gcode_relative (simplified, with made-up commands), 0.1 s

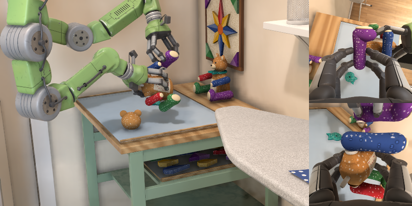R 507 39 132, 79 32 -52, 55 -74 39, 64, tips 20 -39 146, 18 41 147, -18 42 146, -18 -41 147. L 571 97 211, 3 -49 -87, -99 -16 5, 26, tips 19 18 146, 18 -23 146, -18 -22 146, -18 18 145. Base. Camera -137 -1600 577, 35 90 -28, 93 -37 -4

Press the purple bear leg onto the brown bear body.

T1 G91 G1 X0.0 Y0.0 Z0.0 A0.0 B0.0 C0.0 S49.1
T2 G91 G1 X-1.7 Y-2.6 Z-0.9 A-0.2 B0.4 C0.2 S10.6
